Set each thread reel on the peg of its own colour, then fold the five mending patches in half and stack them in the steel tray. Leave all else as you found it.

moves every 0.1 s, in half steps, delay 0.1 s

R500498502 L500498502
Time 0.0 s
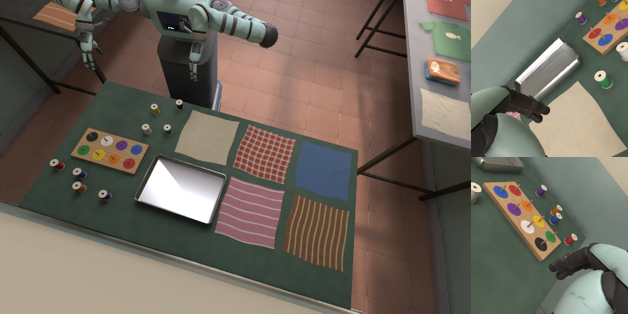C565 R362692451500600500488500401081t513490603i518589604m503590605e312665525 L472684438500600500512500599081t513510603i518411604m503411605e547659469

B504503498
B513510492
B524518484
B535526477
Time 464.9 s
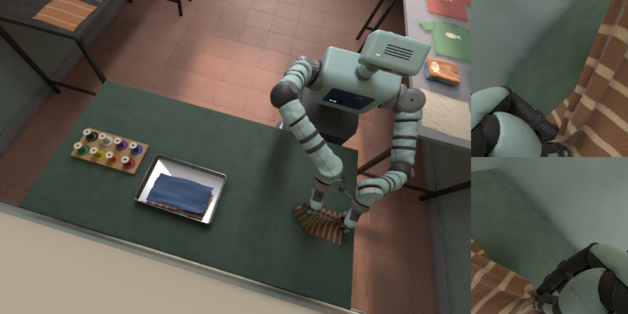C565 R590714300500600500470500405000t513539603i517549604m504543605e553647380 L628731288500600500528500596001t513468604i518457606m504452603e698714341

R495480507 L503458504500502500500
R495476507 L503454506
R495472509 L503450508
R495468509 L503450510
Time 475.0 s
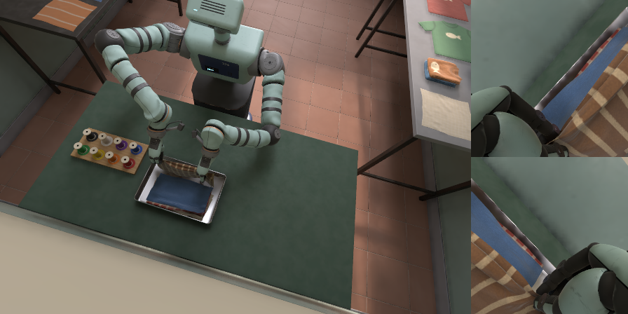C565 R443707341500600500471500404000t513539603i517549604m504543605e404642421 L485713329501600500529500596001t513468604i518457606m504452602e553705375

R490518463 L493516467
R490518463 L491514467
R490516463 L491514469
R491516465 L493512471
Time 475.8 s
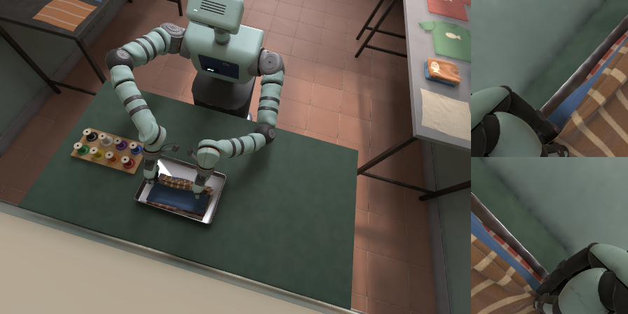C565 R439717325500600501471501404000t513539603i517549604m504543605e410653412 L481722315501600500529500596001t513468604i518457606m504452602e547703375

R495522479 L496510486
R495520481 L496508486
R495518483 L496508488
R496514484 L497508490
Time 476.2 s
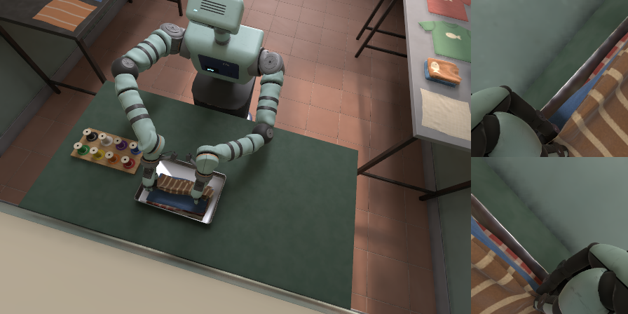C565 R437723319500600500471500404000t513539603i517549604m504543605e413659409 L480725311501600500529500596001t513468604i518457606m504452602e545703375

R496512486 L499508492
R498512488 L499508492
R497510490 L499506492
R497508492 L499504494
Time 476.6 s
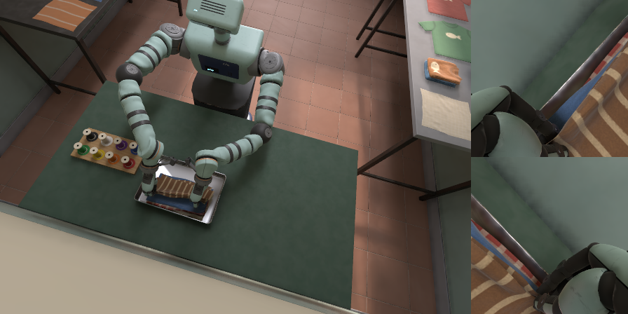C565 R437726316500600500471500404000t513539603i517549604m504543605e416664407 L480727308500600500529500596001t513468604i518457606m504452602e544703375

R497508492 L499504496
R497508494 L497504496
R499506496 L500502498
R500500498 L500498500
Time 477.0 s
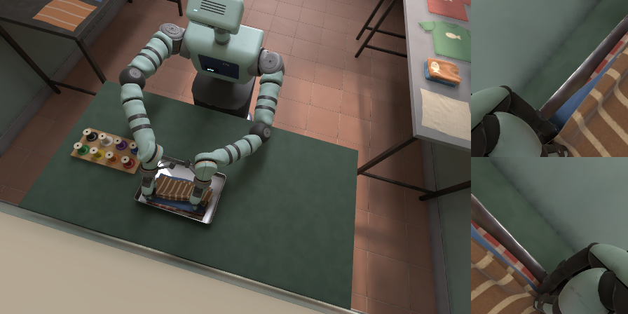C565 R436729313500600500471500404000t513539603i517549604m504543605e418667405 L479729306500600500529500596001t513468604i518457606m504452602e542702375

hold
hold
hold
hold
hold
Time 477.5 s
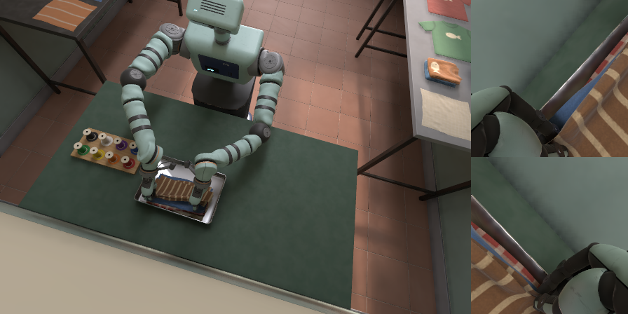C565 R436729313500600500471500404000t513539603i517549604m504543605e419668405 L479729306500600500529500596001t513468604i518457606m504452602e542702375

hold
R501496506
hold
hold
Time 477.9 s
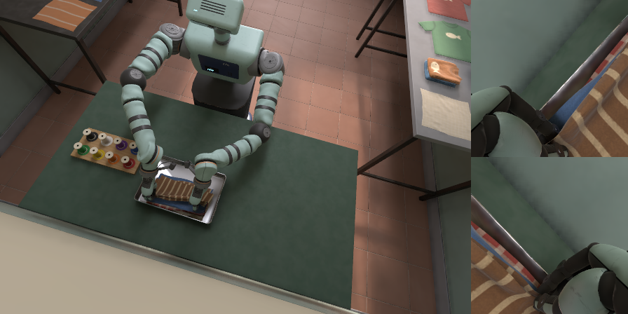C565 R436729313500600500471500404000t513539603i517549604m504543605e418668405 L479729306500600500529500596001t513468604i518457606m504452602e542702375

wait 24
Lm500501500
Rt501510495i500494498m500498498 Lt502485494i499511495m500498501
Rt500492500i501504500m500510500 Lt501502499i500492501m499491502
Rt499480501i501511501m500514500 Lt500514500i500484500m499487502
Rt499477501i500512501m500516500 Lt500517501i500480500
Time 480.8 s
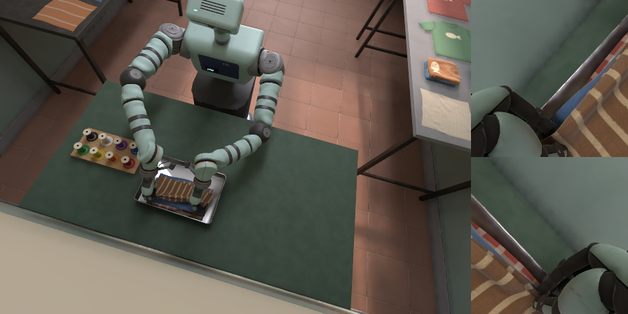C565 R436729313500600500471500404001t514536603i517551604m503548605e418668405 L479729306500600500529500596005t513468603i518454606m504447604e542702375

Rt499484501i500509501m500511500 Li500487499m500494501
Ri500503500 Lt500506500
Rt500498500
hold
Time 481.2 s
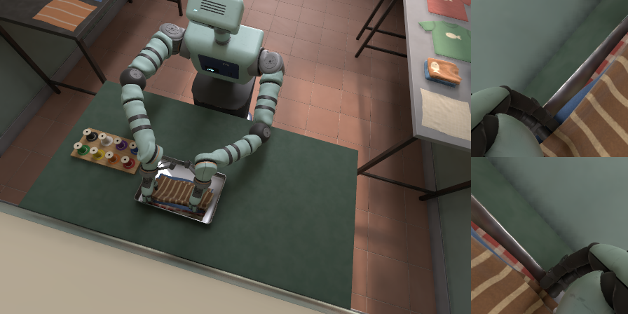C565 R436729313500600500471500404032t512517604i518561605m503562605e418668405 L479729306500600500529500596033t513483604i518438605m503438605e542702375

hold
Li500501500
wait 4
L501498504
hold
L501496504
hold
hold
R501486504i500501500 L501486504i500499500m500499500
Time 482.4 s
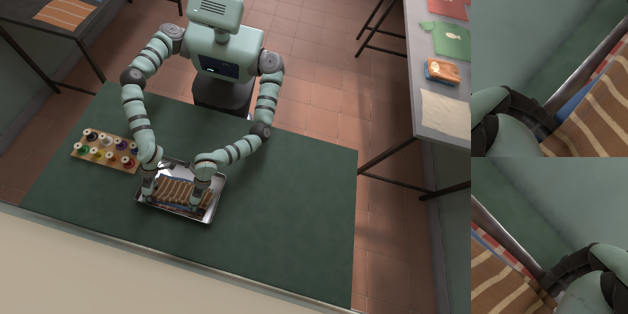C565 R436729313500600500471500404032t513517604i518561605m503562605e418668405 L479729306500600500529500596032t513483604i518439605m503438605e542702375

R501476504t500499500i500502500m500501500 L501474504t500501500i500498500
R501468504 L501466504m500499500
R501466504t500498500m500501500 L501462504m500499500
R501460504m500501500 L501456504500500502500t500501500
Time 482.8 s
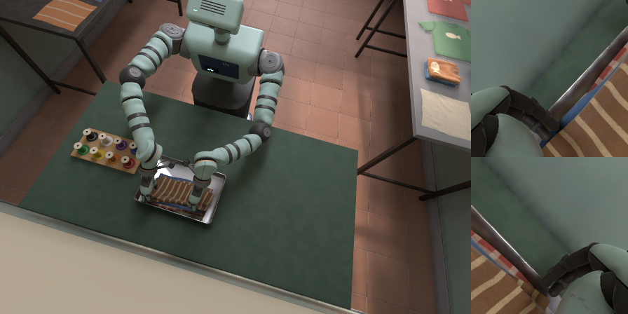C565 R436725313500600500471500404034t512516604i518563605m503563605e418665405 L479725306500600500529500596034t513484604i518437605m503437605e542700374

R501454508 L503454508
R506450525500500502500 L510450523
R511448543 L516448540
R513456557498498500500 L522456551498500500500
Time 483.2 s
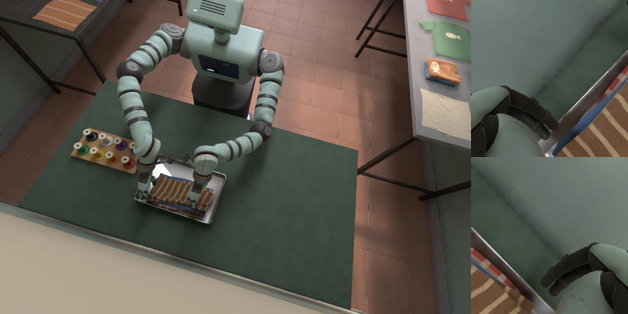C565 R436716315500600500471500404036t512515604i518563605m503564605e417659407 L480716308499600500529500596035t513485604i518437605m503437605e543697373

R514468563 L525466557
R514478565500500500500 L523476555
R516484562 L518486550
R515490556 L517490544500500500500
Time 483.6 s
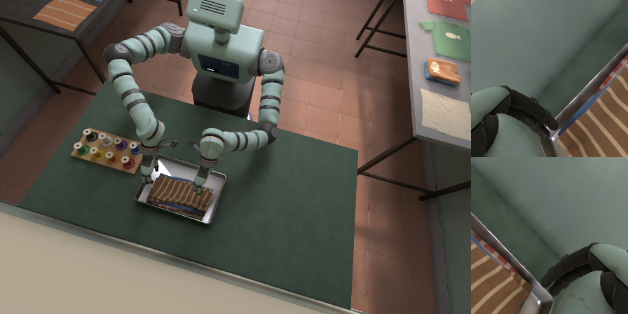C565 R439708327499600498472498404036t512515604i518563605m503564605e409649415 L485708319499600498529502596036t513485604i518437605m503437605e550701373

R512494553 L514492540
R511494547 L511494535
R510496541 L510496529
R509496535 L508496525
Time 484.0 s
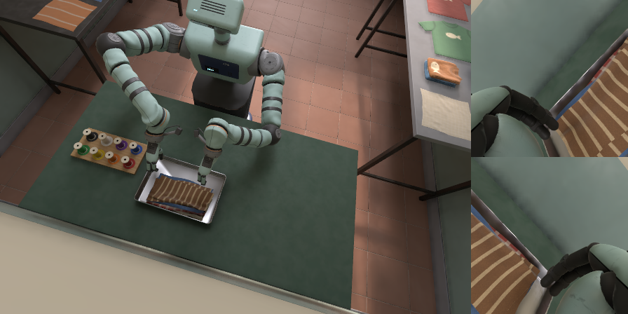C565 R442707338499600498472498404036t512515604i518563605m503564605e404644420 L488707328499600498529503596036t513485604i518437605m503437605e554703374

R508496527500500500500 L505498521
R504498516 L504498512
hold
hold
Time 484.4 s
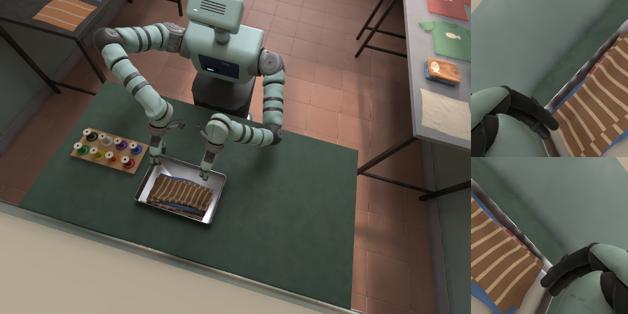C565 R443707344499600498472497404036t512515604i518563605m503564605e403642422 L489707332499600498529502596036t513485604i518437605m503437605e556704374

hold
R501496504
R502496510t500499500i500502500m500501500 L503494510t500502500i500498500m500498500
R503496518 L507494517
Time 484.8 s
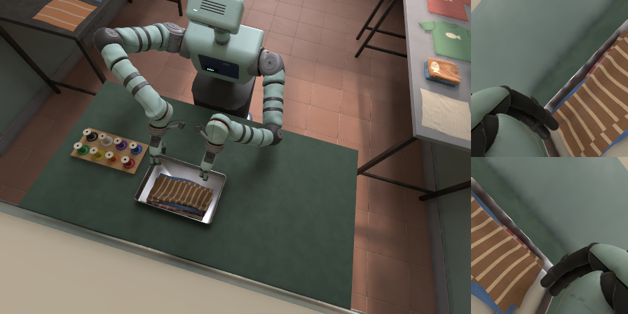C565 R443707344499600498472498404036t512515604i518563605m503564605e403642422 L489707331499600498529502596036t513485604i518437605m503437605e556704374

R504494526t500497500i500503500m500503500 L510496525t500503500i500497500m500497500
R505494532 L511494531500498500500
R506494538t500496500i500504500m500504500 L514492538t500504500i500496500m500496500
R505494546 L517492544
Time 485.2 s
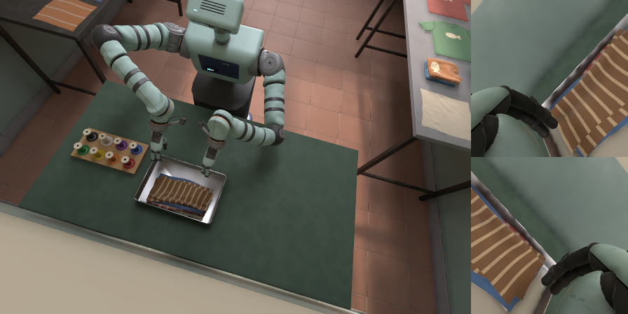C565 R444707349499600498472498404041t512513604i518566605m503566605e401640424 L491707336499600498528502596041t512487604i518434605m503434606e558704374

R506494556500498500500t501495500i500505500m500505500 L518494552498500500500t500505500i500496500m500496500
R510492563t501495500i500504500m500505500 L521492559t500505500i500496500m500496500
R510492567500500500500i500504500 L522490565i500496500m500496500e540464496
R509490570t500494500i500505500m500505500 L524490567500498498500t500506500i500494500m500494500e546446495
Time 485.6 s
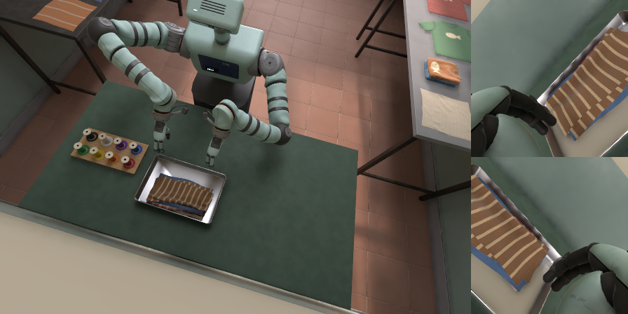C565 R446706360499600497473497404051t513508604i518571605m503571605e398637430 L495706347498600496528504596050t512492604i518429605m503429606e566702374

R509492571500500502500t500496500 L524490567t500504500i500496500m500496500
R511492569t500493500i500506500m500506500 L524490565t500507500i500494500m500494500
R510492563500498500500t500497500i500503500m500503500 L522492561502498500500t500503500i500497500m500497500
R509492557t500494500i500506500m500506500 L519492556t500506500i500494500m500494500
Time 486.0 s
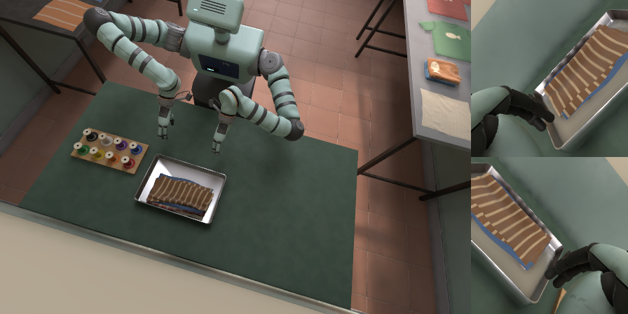C565 R448704375498600496473496404062t513502604i518577605m503577605e395634436 L500704361499600495527505596062t512498604i518423605m503423606e575690374

R506494550t500497500i500503500m500503500 L517492546i500496500m500496500
R504494542t500495500i500505500m500505500 L514492538t501505500i500495500m500495500e510480500
R505494534500500500500 L511494533500500500500t501504500m500496500e504486501
R504496528t500496500i500503500m500504500 L510496527i500497500e504486501
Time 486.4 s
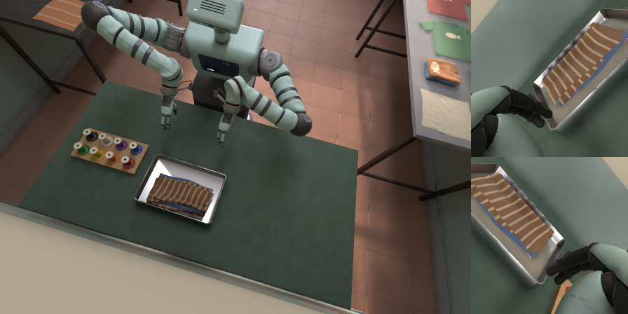C565 R449704386499600496473495404073t513497604i518582605m503582605e393632440 L504704371499600495526505596074t512504604i518417605m503418606e579682374

R503496520t500498500e503492504 L507494519t500501500e502490502
L503496510
hold
hold
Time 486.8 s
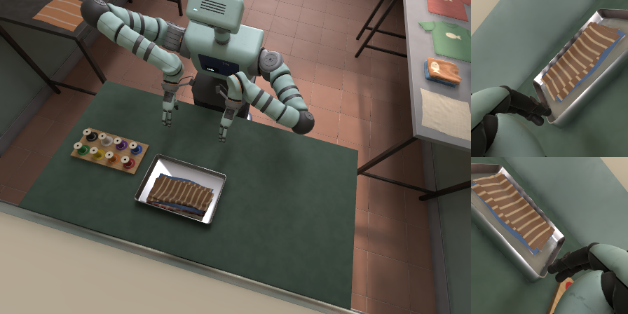C565 R450703390499600495474495404080t513493604i518586605m503586605e393631442 L505703375499600495526505596080t513507604i518414605m503415606e580679375

hold
hold
hold
hold
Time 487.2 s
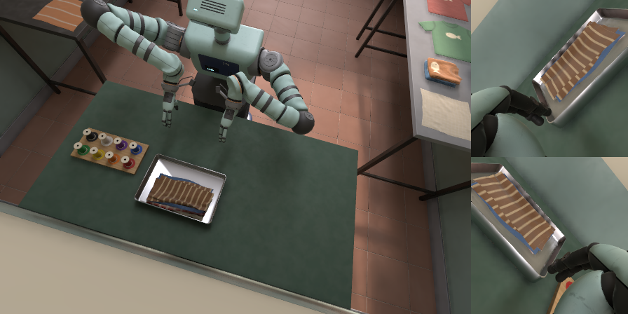C565 R450703390499600496473495404080t513493604i518585605m503586605e393631442 L505703375499600495526505596080t513507604i518414605m503415606e580679375

hold
hold
hold
hold
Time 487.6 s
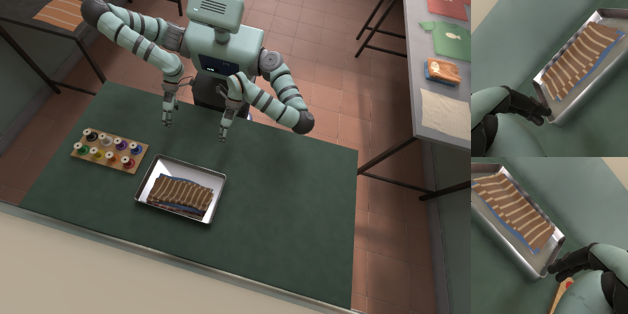C565 R450703390499600496473495404080t513493604i518585605m503586605e393631442 L505703375499600495526505596080t513507604i518414605m503415606e580679375

hold
hold
hold
hold
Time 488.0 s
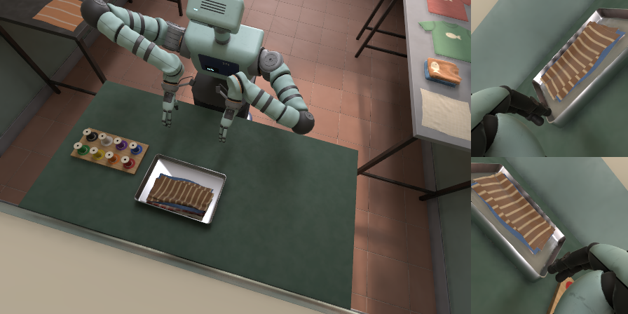C565 R450703390499600496473495404080t513493604i518585605m503586605e393631442 L505703375499600495526505596080t513507604i518414605m503415606e580679375

done
